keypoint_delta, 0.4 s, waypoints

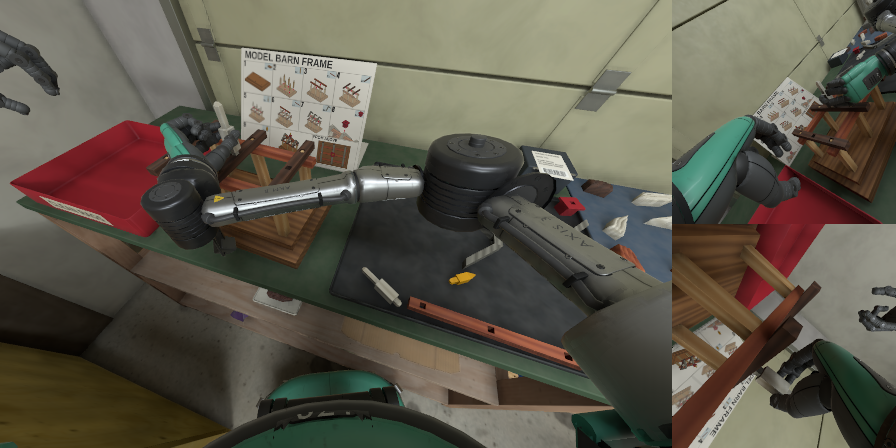R -199 221 383, 34 1 94, -94 9 34, 21, tips 15 32 126, 21 69 128, 4 67 127, -10 40 66, -21 39 60. L -460 147 364, 30 93 19, -77 35 -53, 36, tips 15 -21 124, 23 -73 126, 6 -73 126, -10 -41 66, -22 -39 59. Base. Camera 448, 1 78 62, 100 -1 0

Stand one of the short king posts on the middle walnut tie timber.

R494477505513499495496491503t499492499i503500497m502503498r500500500l500500500 L500500500496502498503499502t499500500i500500500m500500500l500500500 B500500500
